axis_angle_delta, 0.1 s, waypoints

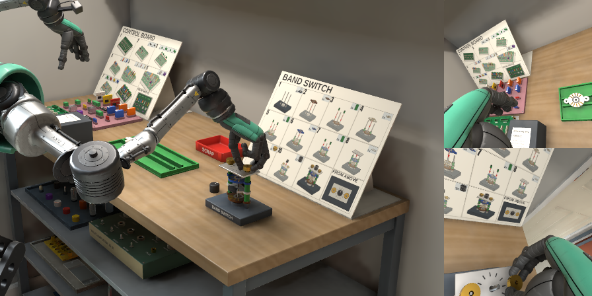R 319 -671 974, 0 1 -100, 37 -93 -1, 13, tips 16 34 124, 23 61 125, 6 63 124, -10 40 63, -21 39 57. L 506 -66 1127, 0 0 -100, -100 0 0, 96, tips 15 12 123, 21 -106 124, 4 -106 125, -13 -107 122, -28 -104 102. Base. Camera -989 -1151 1525, 87 36 -34, 39 -92 1

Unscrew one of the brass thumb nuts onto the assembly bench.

right position: -0.1 -0.1 0.0; rotation: 0.00 -0.01 1.00 17.8; gripper: 0.0; thumb: 0.0 1.7 -0.6; index: -0.1 -0.7 -0.2; middle: -0.1 -0.7 -0.3; ring: 0.0 0.0 -0.1; little: 0.0 0.0 0.0
left position: 0.0 0.0 0.0
base: 0.0 0.1 0.0
